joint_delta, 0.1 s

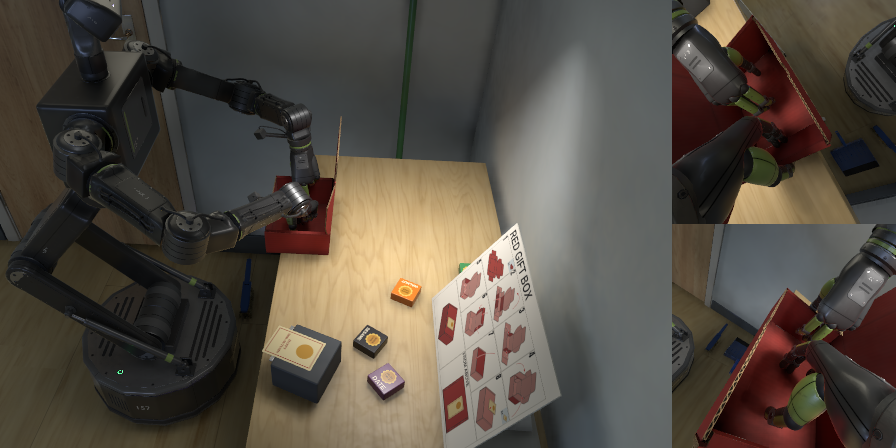R joints 74 33 -90 83 104 -50 -47, 495 -59 797, 0 1 -100, 8 100 1, 60, tips 16 6 124, 23 82 125, 6 80 125, -10 41 65, -21 39 59. L joints 60 19 -58 87 56 -98 -30, 497 93 835, 5 51 -86, -16 85 50, 35, tips 15 -36 125, 21 -86 127, 4 -86 125, -10 -38 59, -21 -38 55. Torso joints 367. Base. Camera 641 -1244 1888, -2 74 -67, 100 5 2

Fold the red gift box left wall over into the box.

R486499500492505505483497t499505500i500500500m500503501r500500500l500500500 L512484485485489484508486t498497498i500500500m500501500r500500500l500500501
